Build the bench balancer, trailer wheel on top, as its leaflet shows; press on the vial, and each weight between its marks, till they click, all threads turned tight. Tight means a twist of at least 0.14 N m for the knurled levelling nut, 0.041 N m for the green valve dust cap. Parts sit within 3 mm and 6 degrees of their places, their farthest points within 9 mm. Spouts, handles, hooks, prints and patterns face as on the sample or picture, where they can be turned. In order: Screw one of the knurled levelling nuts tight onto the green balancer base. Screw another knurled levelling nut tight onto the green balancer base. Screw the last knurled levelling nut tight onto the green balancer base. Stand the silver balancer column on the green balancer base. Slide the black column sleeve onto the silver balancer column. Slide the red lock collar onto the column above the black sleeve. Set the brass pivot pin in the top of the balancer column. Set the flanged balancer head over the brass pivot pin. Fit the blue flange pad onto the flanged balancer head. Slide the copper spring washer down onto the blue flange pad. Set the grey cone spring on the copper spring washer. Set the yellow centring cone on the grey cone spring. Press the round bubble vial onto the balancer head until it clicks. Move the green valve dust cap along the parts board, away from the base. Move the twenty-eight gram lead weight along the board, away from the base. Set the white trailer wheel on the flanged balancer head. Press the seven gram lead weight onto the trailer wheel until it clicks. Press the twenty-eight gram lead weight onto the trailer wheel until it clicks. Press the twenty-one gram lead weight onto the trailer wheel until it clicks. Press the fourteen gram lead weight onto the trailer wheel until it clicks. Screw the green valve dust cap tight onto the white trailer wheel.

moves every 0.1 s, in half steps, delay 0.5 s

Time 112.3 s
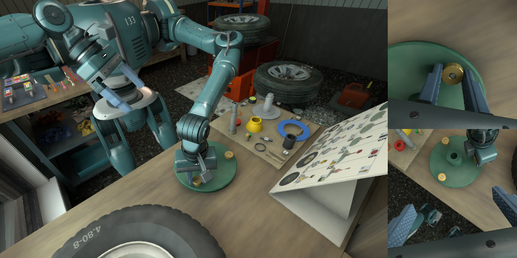C541 R458561358554584498495500400110e371526311 L496623333500600500400500492029e524547400

hold
L501476504e504476499
L504452509500496500492e514464510
L520438533500488500500
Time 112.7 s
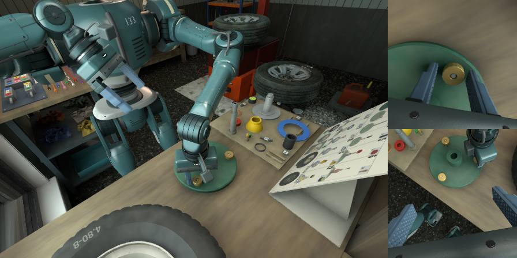C541 R458561358554584498495500400110e371526311 L496623333500600500400500492042e524547400

L535440559500482500500
L549444579500476500500
L552450588500472500500
L553452592502472500500
L555454590502472500500
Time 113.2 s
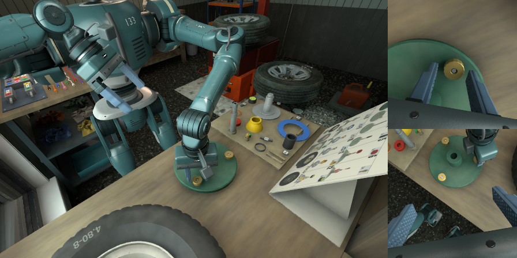C541 R458561358554584498495500400110e371526311 L496616335500600500400500491036e527541402

L555454590502472500500
L555454592502472502500
L553454592500472502500e523476608
L555456592500472500500
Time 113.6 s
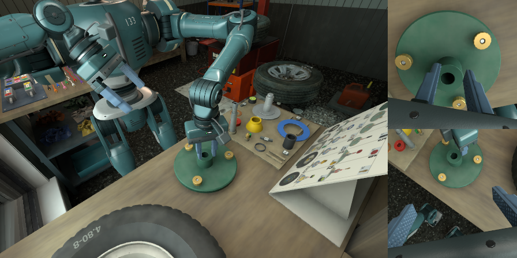C541 R458561358554584498495500400110e371526311 L506605351501600499404500473034e539533420

L555460594502470500500
L555468592502470500500
L546478575502476500500
L535488559502482500500
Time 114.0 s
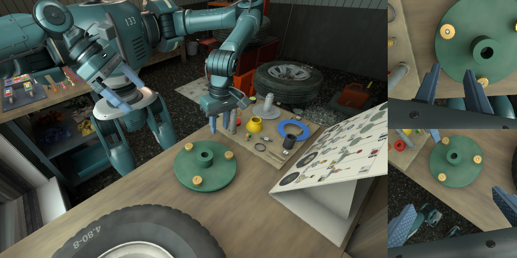C541 R458561358554584498495500400110e371526311 L518595370500600499411500455034e546529442

L518496531
hold
L502500500500500500500
hold
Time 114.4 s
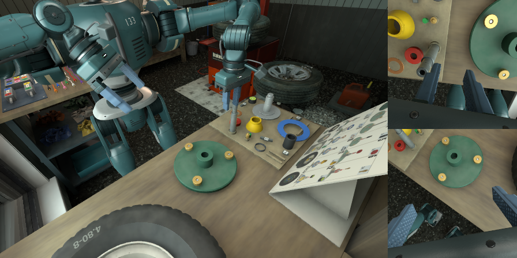C541 R458561358554584498495500400110e371526311 L529588389500600499422500437034e547529464

hold
L500518500
L500538500
L500548500
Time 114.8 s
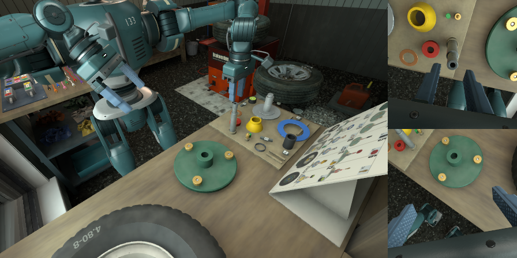C541 R458561358554584498495500400110e371526311 L532587395500600500426500433034e547529468

L500548500
L500546500
L500540500e501502494
L500524500e501502492
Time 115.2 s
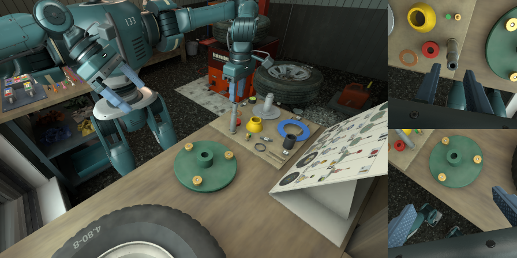C541 R458561358554584498495500400110e371526311 L532589395500600500426500433034e547531468

L500508500e500500498
hold
hold
hold
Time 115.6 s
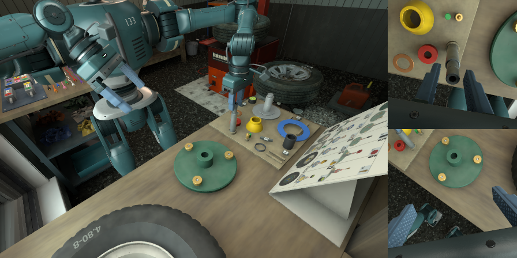C541 R458561358554584498495500400110e371526311 L532599395500600500426500433034e547533467

L500500500500500500477
hold
hold
hold
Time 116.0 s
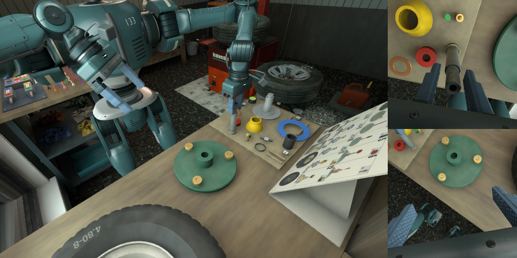C541 R458561358554584498495500400110e371526311 L532601395500600500426500433034e547533467

hold
hold
hold
L500500500500500500504
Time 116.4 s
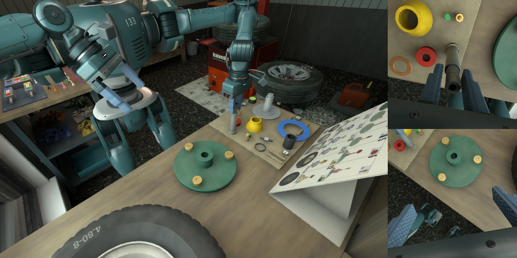C541 R458561358554584498495500400110e371526311 L532601395500600500426500433019e547533467

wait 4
L498476498
L492454491
L478440467
L457444443
L443454421
L438468412
L435474410500500500500e487476393
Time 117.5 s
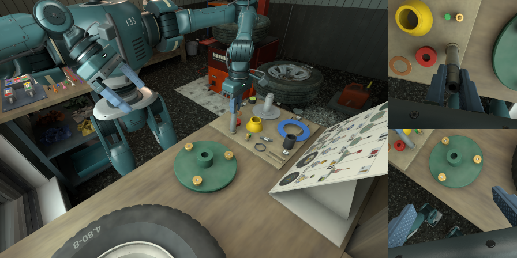C541 R458561358554584498495500400110e371526311 L532598394500600500426500433018e547532467

L434476412e476474390
L433478410e469476394
L436484412
L449492428
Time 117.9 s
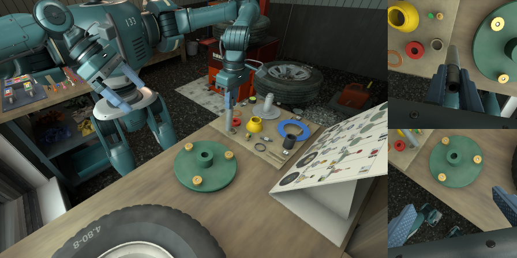C541 R458561358554584498495500400110e371526311 L523588382500600500426500433018e547527450

L462498448
L481498473
hold
L500496500
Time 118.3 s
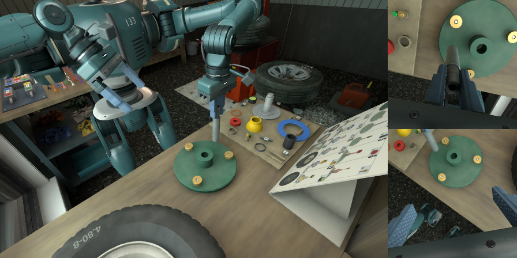C541 R458561358554584498495500400110e371526311 L511585366501600501426501433018e543523433

hold
L500500500
L500510500
L500520502
